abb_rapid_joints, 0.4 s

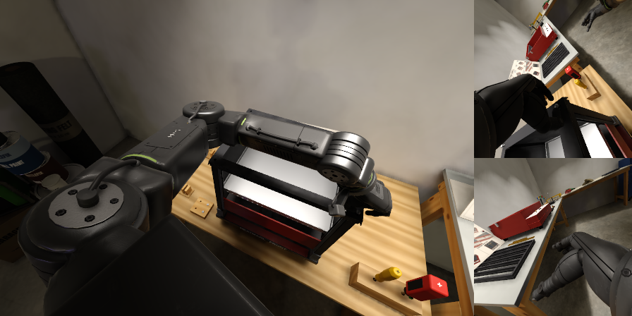R joints -25 5 38 100 14 -13 79, 361 -520 237, 90 5 -43, 5 -100 0, 81, tips 13 -10 103, 18 85 105, 3 89 105, -11 90 102, -24 87 86. L joints 70 31 -77 118 55 -66 18, 452 -24 432, 17 4 -99, -42 91 -3, 9, tips 15 -24 91, 15 -55 92, 5 -36 62, -8 -33 55, -18 -33 50. Torso joints 828. Base. Head 41 49. Camera 111 51 855, 49 43 -75, 66 -75 0
T_ROB_R: MoveAbsJ [-24.9,5.5,37.5,100.4,14.4,-13.4,78.9], vmax, fine, tool0;
T_ROB_R: g_MoveTo 80.6;
T_ROB_R: Set_thumb [12.6,-10.4,103.3];
T_ROB_R: Set_index [17.7,85.5,105.4];
T_ROB_R: Set_middle [3.3,89.5,105.2];
T_ROB_R: Set_ring [-10.7,90.1,102.0];
T_ROB_R: Set_little [-23.6,87.3,86.1];
T_ROB_L: MoveAbsJ [70.4,31.5,-77.0,118.4,55.3,-65.6,18.1], vmax, fine, tool0;
T_ROB_L: g_MoveTo 8.9;
T_ROB_L: Set_thumb [14.6,-24.0,90.6];
T_ROB_L: Set_index [14.5,-54.6,92.1];
T_ROB_L: Set_middle [4.8,-36.2,62.3];
T_ROB_L: Set_ring [-8.1,-33.5,55.2];
T_ROB_L: Set_little [-17.5,-33.1,50.4];
Set_torso [827.9];
Set_base [0.0,0.0,0.0];
Set_head [41.2,48.7];

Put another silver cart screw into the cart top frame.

T_ROB_R: Set_thumb [13.2,-10.6,103.4];
T_ROB_R: Set_index [17.2,89.4,104.4];
T_ROB_R: Set_middle [3.2,90.0,105.7];
T_ROB_R: Set_ring [-10.2,89.6,102.6];
T_ROB_R: Set_little [-23.7,88.4,85.9];
T_ROB_L: MoveAbsJ [72.6,31.2,-75.4,119.1,58.0,-67.6,18.3], vmax, fine, tool0;
T_ROB_L: g_MoveTo 8.5;
T_ROB_L: Set_thumb [14.6,-23.8,90.5];
T_ROB_L: Set_index [14.4,-54.7,92.0];
T_ROB_L: Set_middle [4.8,-36.2,62.4];
T_ROB_L: Set_little [-17.3,-33.1,50.5];
Set_base [0.0,-0.1,0.0];
Set_head [41.1,48.7];
